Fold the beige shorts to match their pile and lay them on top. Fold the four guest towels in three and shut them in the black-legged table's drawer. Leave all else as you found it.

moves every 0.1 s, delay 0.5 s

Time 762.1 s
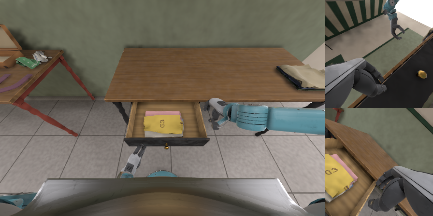C555 R556616322499600510489490599044t515517624i521577625m504576626e627552270 L475655290529558576480582446008t515465625i521442626m504441626e400603234 E500555

R500522500e501535496 L500522500e500521499
R500518500e501534495 L500519500e499520498
R498511501501499500500e498542491 L500512500e497517498
Re493546482 Le497508498
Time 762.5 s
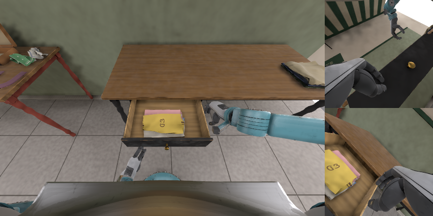C555 R557616319499600510489490599044t515517624i521577625m504576626e628557265 L475655286529558576480582446008t515465625i521442626m504441626e400603229 E500555

R501501500500501500500e494531484
Re497511492
L500501500
hold
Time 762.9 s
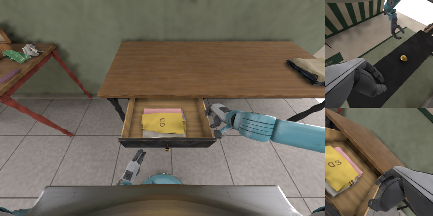C555 R556614315499599510488490599044t515517624i521577625m504576626e628564258 L475654283529558576480582446008t515465625i521442626m504441626e399602225 E500555

R500501500
L500500503501500500500
L500501507
L501501509
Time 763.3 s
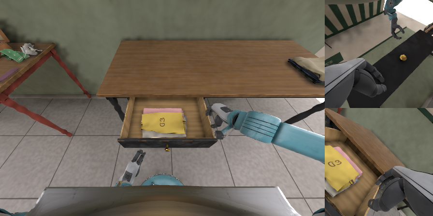C555 R557614315499599510489490599044t515517624i521577625m504576626e627571254 L475653282529558576480582446008t515465625i521442626m504441626e399602224 E500555

L501501508500501500500
L500500508
L499500508
L500500507
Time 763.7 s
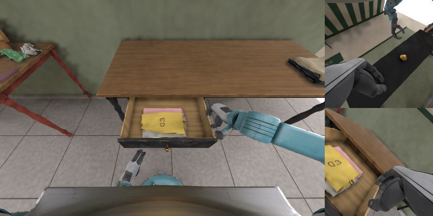C555 R557614315499599510489490599044t515517624i521577625m504576626e627571254 L475653284529557577480582447008t515465625i521442626m504441626e399602225 E500555

L500500507
L501500509
L500500510
L500500512
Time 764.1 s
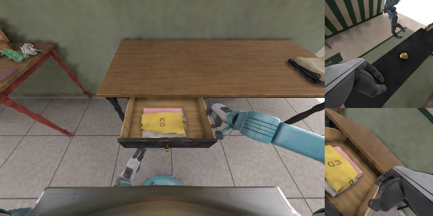C555 R557614315499599510489490599044t515517624i521577625m504576626e627571254 L475653287529557577480582447008t515465625i521442626m504441626e399602227 E500555

L500501515m500499500
L500501517
L500500518
L501500519m500498501
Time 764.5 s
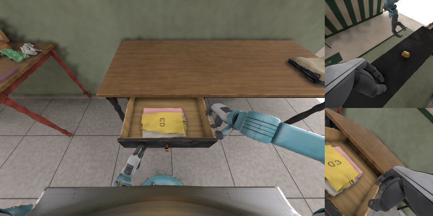C555 R557614315499599510489490599044t515517624i521577625m504576626e627571254 L475653291530557577479582447007t515465625i521442626m504443625e400602228 E500555

L501500520
L501500522m500497501
L501500522
L500500522
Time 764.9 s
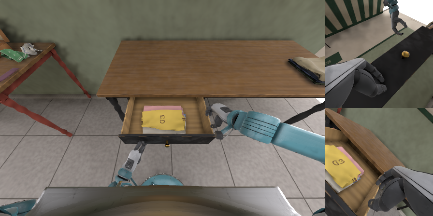C555 R557614315499599510489490599044t515517624i521577625m504576626e627571254 L475653297529557577479582447007t515465625i521442626m504443625e400603231 E500555

L500500522m500496502
L501500522
L501500522
L501500522m500496501
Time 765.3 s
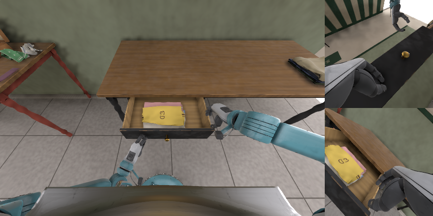C555 R557614315499599510489490599044t515517624i521577625m504576626e627571254 L475653305529557577480582447007t515465625i521442626m504443625e401604235 E500555

L500500522
L500500522
L500500522
L501500522
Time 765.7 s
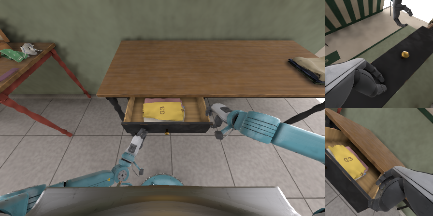C555 R557614315499599510489490599044t515517624i521577625m504576626e627571254 L476653314530557577480582447008t515465625i521442626m504442625e403604240 E500555

L501500522m499497501
L501500522
L500500522
L500500521
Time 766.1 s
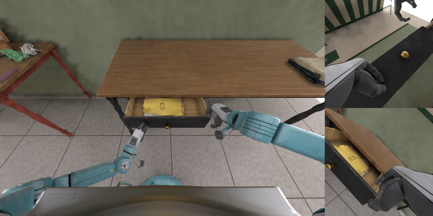C555 R557614315499599510489490599044t515517624i521577625m504576626e627571254 L476653323530557577480582447008t515465625i521442626m504442625e405605245 E500555

L500500521
L500500520
L500500519
L501500518m500498501
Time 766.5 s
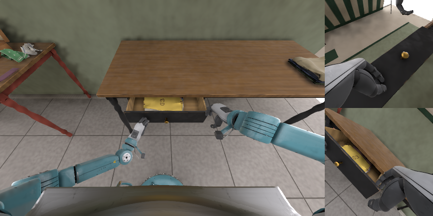C555 R557614315499599510489490599044t515517624i521577625m504576626e627571254 L476653332530557577480582447008t515465625i521442626m504441625e408605250 E500555

L501500517
L501500515
L500500514
L500500512
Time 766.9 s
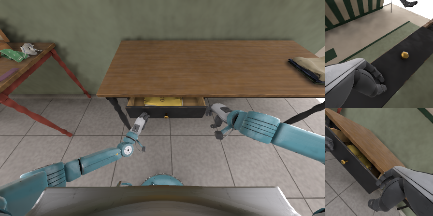C555 R557614315499599510489490599044t515517624i521577625m504576626e627571254 L476653341530557577479582447008t515465625i521442626m504441625e410605255 E500555

L500500511
L501500509m501498501
L501500508
L500501505
